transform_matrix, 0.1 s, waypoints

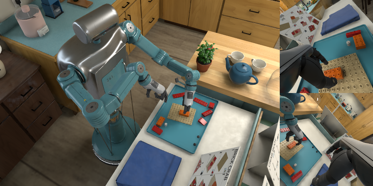R 433 -27 1145, -3 -1 -100, 97 23 -3, 54, tips 15 0 124, 15 94 125, 6 43 74. L 520 159 891, -14 -6 -99, -55 83 3, 29, tips 15 -17 124, 15 -77 125, 7 -43 74. Base. Camera 822 -668 2130, -38 49 -78, 83 56 -6
right matrix: -0.227 0.973 -0.032 0.433 0.974 0.227 -0.014 -0.027 -0.006 -0.034 -0.999 1.145; gripper: 0.054; thumb: 0.015 0.000 0.124; index: 0.015 0.094 0.125; middle: 0.006 0.043 0.074
left matrix: -0.824 -0.551 -0.137 0.520 -0.548 0.834 -0.060 0.159 0.147 0.026 -0.989 0.891; gripper: 0.029; thumb: 0.015 -0.017 0.124; index: 0.015 -0.077 0.125; middle: 0.007 -0.043 0.074
base: 0.000 0.000 0.000

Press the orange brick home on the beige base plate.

right matrix: -0.272 0.961 -0.041 0.431 0.962 0.272 -0.016 0.004 -0.004 -0.043 -0.999 1.097; thumb: 0.015 -0.001 0.124; index: 0.016 0.094 0.125
left matrix: -0.930 -0.322 -0.174 0.510 -0.319 0.947 -0.049 0.155 0.180 0.010 -0.984 0.891; middle: 0.006 -0.043 0.073
